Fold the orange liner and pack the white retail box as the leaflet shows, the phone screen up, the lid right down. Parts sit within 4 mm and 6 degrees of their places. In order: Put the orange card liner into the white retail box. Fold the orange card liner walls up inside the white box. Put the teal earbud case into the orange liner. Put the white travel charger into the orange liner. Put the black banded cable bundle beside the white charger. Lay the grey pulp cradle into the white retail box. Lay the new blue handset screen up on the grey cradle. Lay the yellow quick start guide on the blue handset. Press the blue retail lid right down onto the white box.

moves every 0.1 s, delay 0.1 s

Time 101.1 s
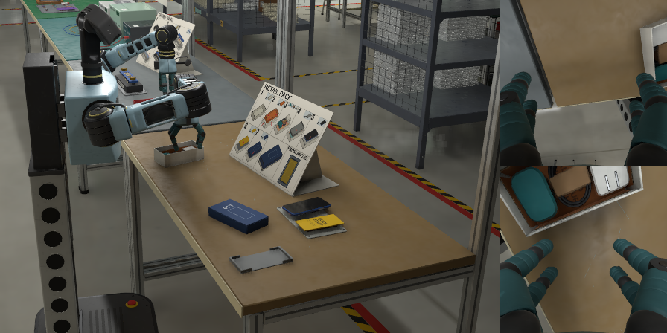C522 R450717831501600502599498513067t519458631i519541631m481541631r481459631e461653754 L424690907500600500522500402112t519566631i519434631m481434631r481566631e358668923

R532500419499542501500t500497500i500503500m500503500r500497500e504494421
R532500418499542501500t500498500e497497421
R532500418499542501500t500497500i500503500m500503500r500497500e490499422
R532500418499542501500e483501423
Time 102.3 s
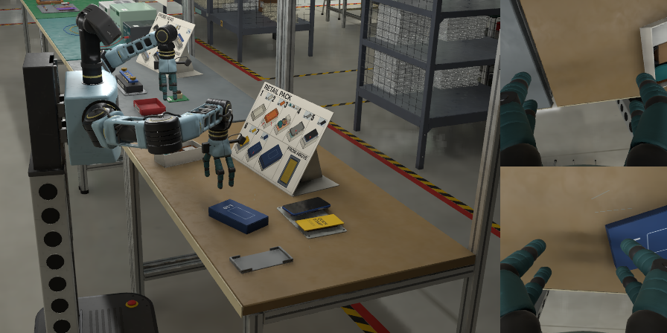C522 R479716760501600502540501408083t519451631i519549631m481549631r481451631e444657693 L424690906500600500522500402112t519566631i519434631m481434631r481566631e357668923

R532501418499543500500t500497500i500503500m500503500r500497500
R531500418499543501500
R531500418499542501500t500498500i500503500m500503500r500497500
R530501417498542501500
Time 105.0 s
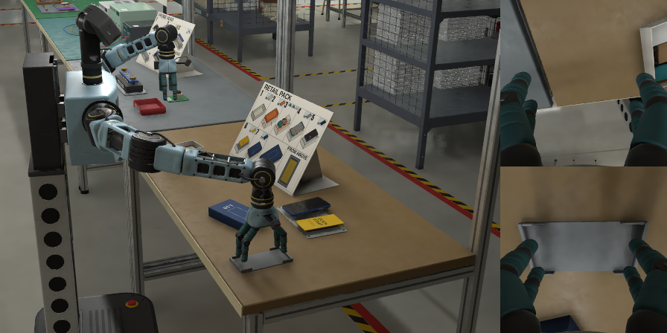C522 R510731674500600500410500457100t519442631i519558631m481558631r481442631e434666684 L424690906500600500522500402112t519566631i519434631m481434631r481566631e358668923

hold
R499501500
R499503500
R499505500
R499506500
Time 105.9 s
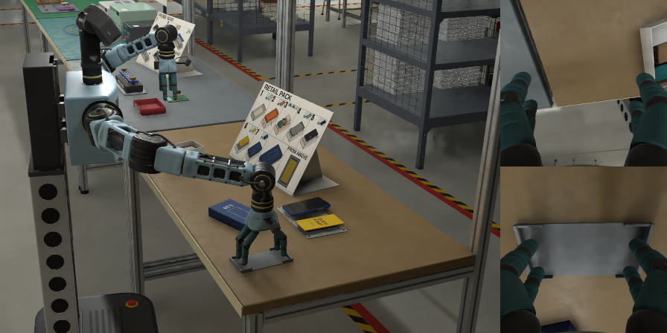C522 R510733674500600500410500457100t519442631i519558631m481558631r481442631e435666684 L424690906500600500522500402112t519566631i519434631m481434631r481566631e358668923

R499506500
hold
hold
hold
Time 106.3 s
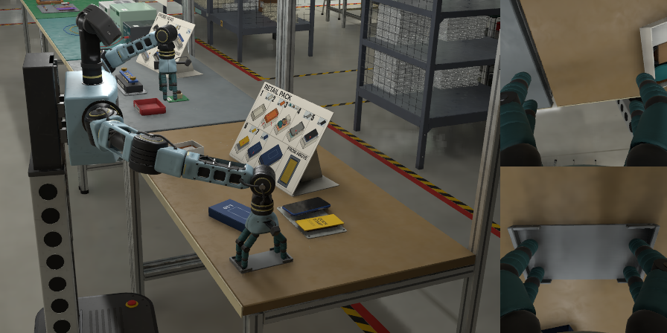C522 R510735674500600500410500457100t519442631i519558631m481558631r481442631e435667684 L424690906500600500522500402112t519566631i519434631m481434631r481566631e358668923

Rt500492500i500508500m500509500r500491500
Ri500509500m500511499r500489499
Rt500493500i500509499m500510499r500490499
Ri500506499m500506499r500493499
Rt500496499m500507498r500493498
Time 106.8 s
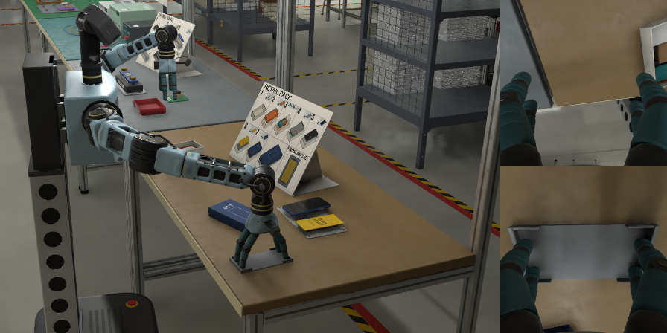C522 R510735674500600500410500457112t519436632i519564632m481564632r481436632e435667684 L424690906500600500522500402112t519566631i519434631m481434631r481566631e358668923

hold
Rt499495498i500507497m500508497r500492496
Rm500508496
Rt499494497r500491495
Ri500508496m500509495
Rr500491495
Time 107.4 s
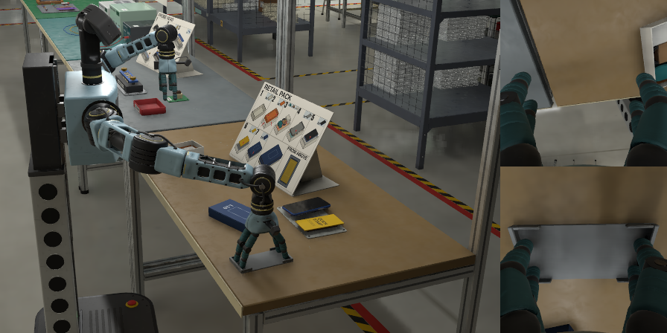C522 R510735674500600500410500457112t519436632i519564632m481564633r481436632e435667684 L424690906500600500522500402112t519566631i519434631m481434631r481566631e358668923

R499496500t500494497i500509496r500490495
R499482500t500493497i500509496m500510495
R498466504500499500500i500510495
R494452513500496500500m500511495r500490495
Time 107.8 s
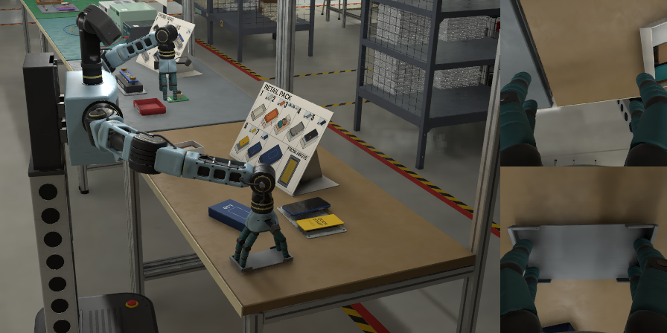C522 R510731674500600500410500457112t519435632i519563632m481564632r481435631e434666684 L424690906500600500522500402112t519566631i519434631m481434631r481566631e358668923

R489450527500489500500t499493497i500511495r500489495
R481459545499477501500i500512495
R475471561499467501500m500512494
R471484572498460502500t500492496i500513494m500513494
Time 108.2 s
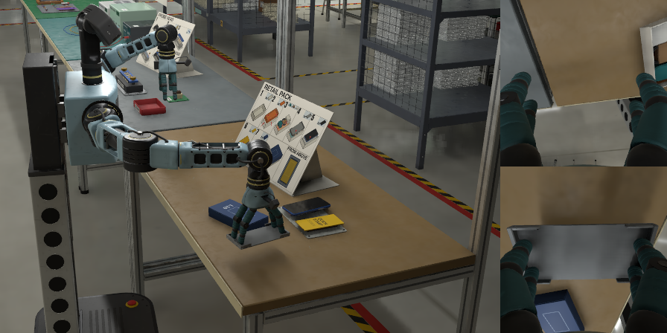C522 R507719682500600499416500445112t518435632i519563632m481564632r481435631e431664682 L424690906500600500522500402112t519566631i519434631m481434631r481566631e358668923

R468492577498458502500e489499495
R467496580499458502500m500514494r500488495e497496499
R466498581499458502500i500514494
R466500581499458502500t500491496m500514493
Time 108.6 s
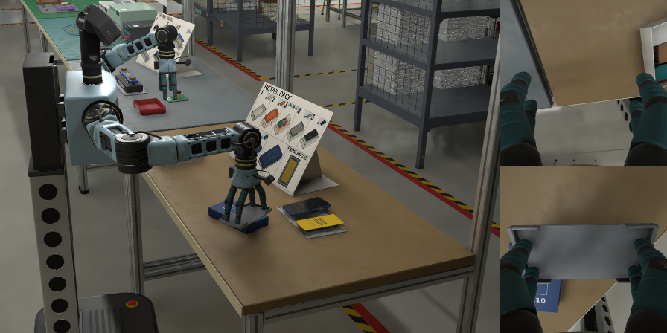C522 R498716706500600496448497415112t518435631i519564632m481564632r481436632e426664679 L424690906500600500522500402112t519566631i519434631m481434631r481566631e358668923

R466500581499458502500i500514493r500487494
R466500581499458502500t500490496i500515493m500515493
R465500581499458503500m500515493r500486494
R465501581499458503500i500515493e531484523
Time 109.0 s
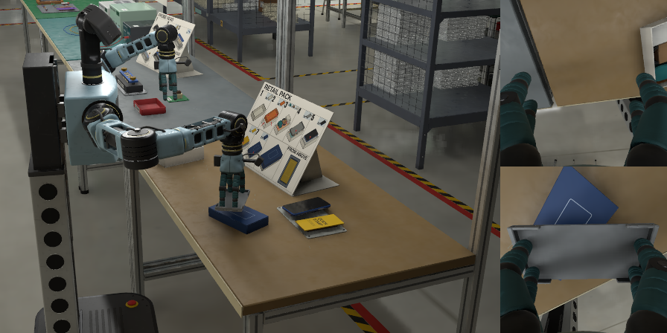C522 R488716731501600494489494401112t518436631i519564632m481564632r481436632e430662681 L424690906500600500522500402112t519566631i519434631m481434631r481566631e358668923

R465500581500458502500i500516492m500516492r500486493e536482532
R465500580500458502500t500489496r500485493e538481538
R466500580499459502500t500489495r500485492e540482544
R466500580499459502500i500517491m500517492e541483553
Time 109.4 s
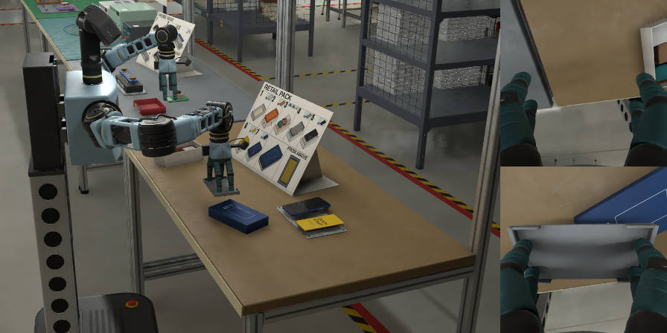C522 R478716755502600492533492406112t518435632i519564632m481564632r481435632e441657690 L424690906500600500522500402112t519566631i519434631m481434631r481566631e358668923

R466501580499458502500t500489495r500485492e539484559
R465501581499458502500t500488495i500518491r500484492
R465501581499458502500t500488494i500518491m500518491
R465500581500458502500t500487494r500483492
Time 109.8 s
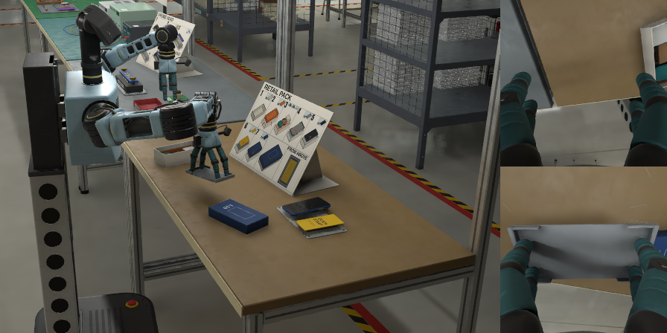C522 R469716780504599491570490430112t518435632i519564632m481564632r481436632e453652707 L424690907500600500522500402112t519566631i519434631m481434631r481566631e358668923

R465500580500458502500
R465500580500458502500i500519490m500518490r500483491e514499579
R464500580499458502500t500487493m500519490r500482491e507501582
R464500580499458502500t500486493i500520490e499501583
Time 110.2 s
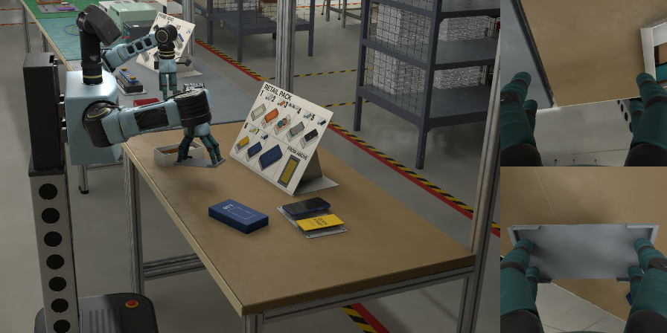C522 R458716808507599491596491472112t518435632i519564632m481564632r481436632e461650737 L424690907500600500522500402112t519566631i519434631m481434631r481566631e358668923

R464500580500458502500m500520490r500482491e492505581
R465501580500458502500t500486493i500521489m500520489r500482490e485507579
R465501580500458502500
R466500579500459501500m500521489r500481490
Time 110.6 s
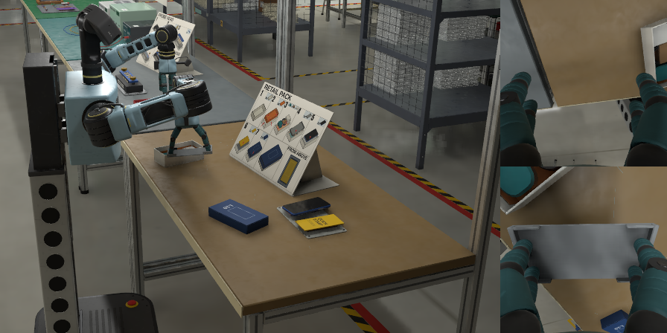C522 R448716833508599492598494516112t518435632i519564632m481564632r481436632e458652762 L424690907500600500522500402112t519566631i519434631m481434631r481566631e358668923

R467501574500461501500t500485492i500522488m500521489r500481490
R472505561500468501500
R478508544501476500500m500521488r500480489
R486507526501485500500t500484492i500523488m500522488
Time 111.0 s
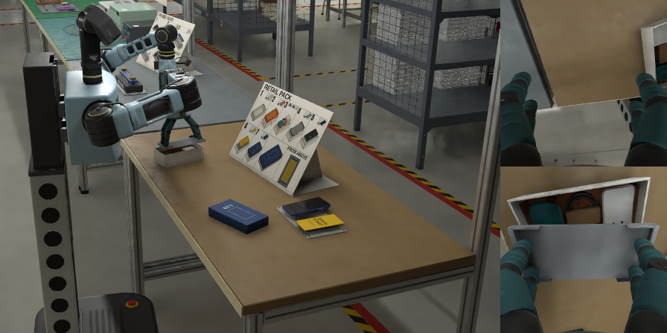C522 R439717853509599494586496550112t518435631i519564632m481564632r481436631e449656781 L424690907500600500522500402112t519566631i519434631m481434631r481566631e358668923

Ri500523487
Rm500522488r500479489
hold
R499500500t500483492i500524486m500523487
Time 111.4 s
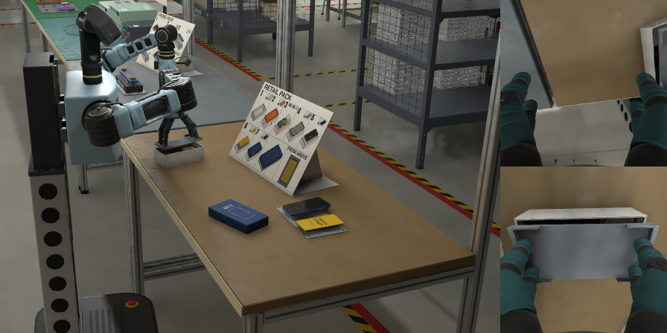C522 R438718857509599495583495556112t518435631i519564632m481564632r481436631e447657784 L424690907500600500522500402112t519566631i519434631m481434631r481566631e358668923

hold
Ri500525486m500524487r500478489
R500502498501500500500
R500505498i500526485m500525486r500478488
R500507498
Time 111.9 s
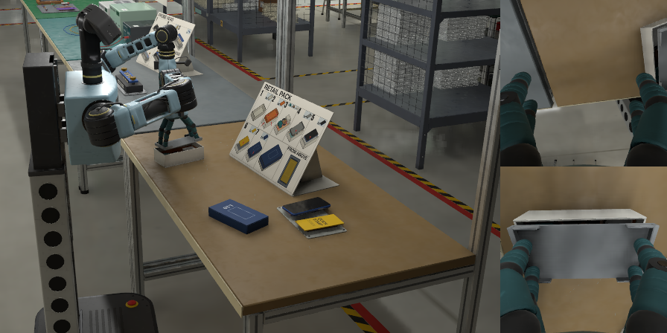C522 R438719857509599496583495556112t518435632i519564632m481564632r481436633e447657784 L424690907500600500522500402112t519566631i519434631m481434631r481566631e358668923

R500507498t501482491i500526485m500525485r500477486
R500507498r500477486
R499506498i500527484m500526484
Rr500476486
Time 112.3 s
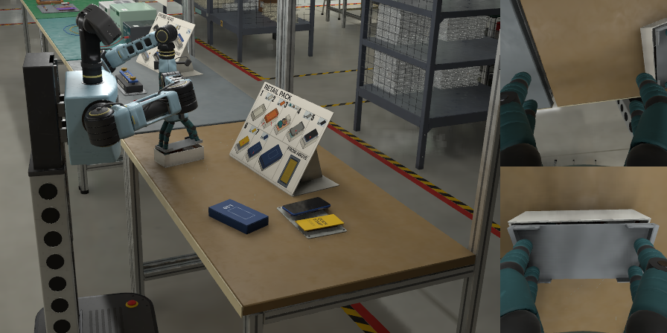C522 R438721857509599496583495556112t519435632i519564632m481564632r481436632e447658784 L424690907500600500522500402112t519566631i519434631m481434631r481566631e358668923

R498501498t500481490r500476486
R497500497i500528483
Rm500527484
R498501498499500501500i500529483r500475486
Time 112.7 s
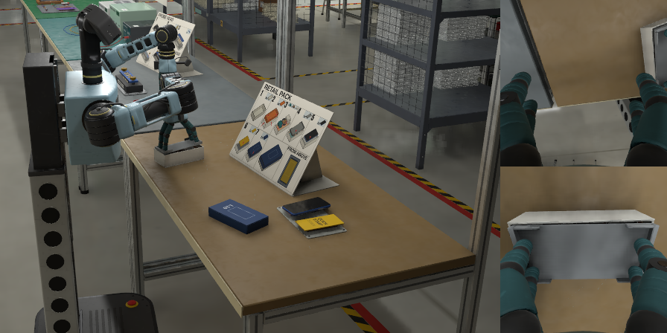C522 R438722856509599496583494556112t518435632i519564632m481564631r481436631e448659784 L424690907500600500522500402112t519566631i519434631m481434631r481566631e358668923

R499502499498500503500t501480489
R499503499498500504500i500529482m500528483r500475485
R500502500498500503500i500529481r500474485
R499501500499500502500t501479488i500530480
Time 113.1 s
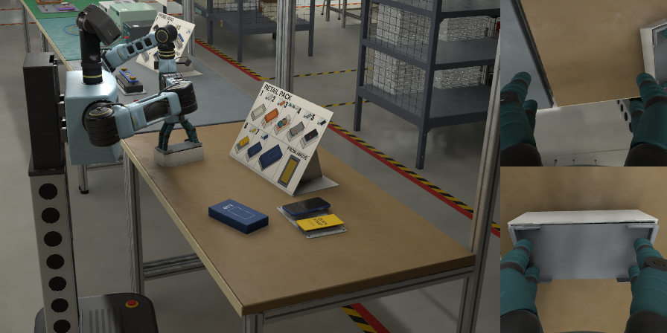C522 R438723856506600494583498556112t519436632i519564633m481565631r481436632e447660784 L424690907500600500522500402112t519566631i519434631m481434631r481566631e358668923

R499500501r500473484e496498504
R498500501m500528483
R498500501501500501500t501478488i500530480
R499500500503500502500m500529482r500473484
